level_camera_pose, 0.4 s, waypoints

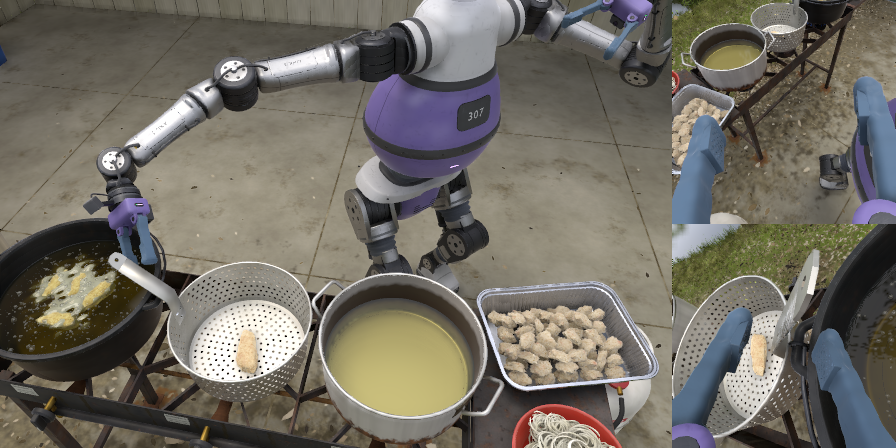R -389 748 648, 32 48 -82, -71 69 14, 50. L 523 459 1014, -79 42 -44, -56 -23 79, 100. Camera 960, 0 70 71, 100 0 0
R403687412532548418429569514050 L631615504421542456444477579100

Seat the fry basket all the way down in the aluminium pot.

R405692404532548418429569514050
